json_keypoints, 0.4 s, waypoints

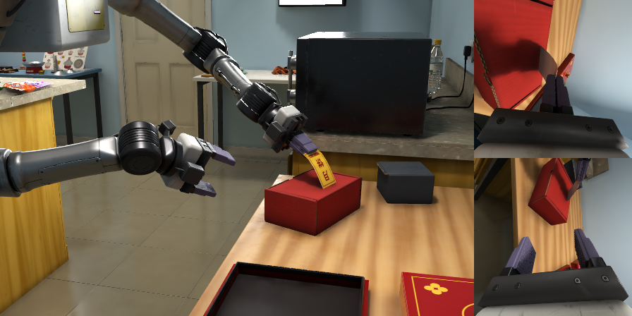R 347 -63 147, 74 53 -42, 51 -2 86, 65. L 535 112 152, 70 -48 -53, 44 -30 85, 0. Base. Camera 454 -1043 453, -7 96 -27, 100 7 0
{"right": {"points": [258.3, -125.9, 198.2, 325.2, -62.0, 110.7, 368.4, -63.6, 184.0]}, "left": {"points": [452.0, 170.2, 215.4, 539.9, 109.1, 160.4, 530.9, 115.2, 143.0]}, "base": [0.0, 0.0, 0.000]}

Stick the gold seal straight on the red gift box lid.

{"left": {"points": [448.6, 172.5, 181.4, 537.6, 110.7, 128.3, 526.5, 118.2, 107.0]}, "base": [0.2, 0.4, 0.000]}
